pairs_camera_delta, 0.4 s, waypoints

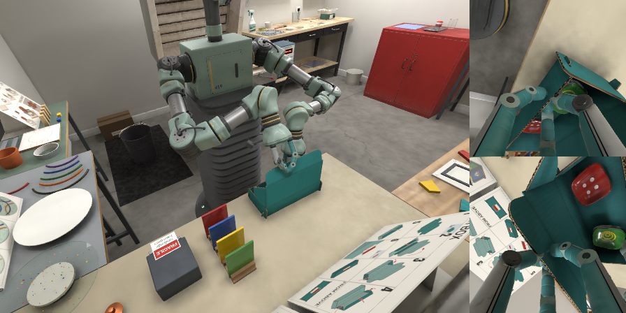R 170 41 736, 33 94 10, 59 -28 76, 0, tips 0 -5 145, 9 6 145, -5 3 145. L 233 64 922, 4 92 39, 100 -2 -5, 0, tips 0 5 146, 9 -5 146, -5 -4 145. Base. Camera 1549, -7 -78 -63

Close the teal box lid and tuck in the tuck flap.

R: position x=-5 y=+2 z=+14 rotation rx=-19.6 ry=+8.1 rz=-7.2 grip=+32 thumb thumb_x=+0 thumb_y=+24 thumb_z=-18 index index_x=-30 index_y=-18 index_z=-26 middle middle_x=+30 middle_y=-17 middle_z=-28 | L: position x=+0 y=+2 z=+2 rotation rx=+0.1 ry=-0.1 rz=+0.0 grip=+34 thumb thumb_x=+0 thumb_y=-26 thumb_z=-19 index index_x=-32 index_y=+19 index_z=-29 middle middle_x=+30 middle_y=+18 middle_z=-29 | base forward=+0 left=+0 turn_left=+0.0
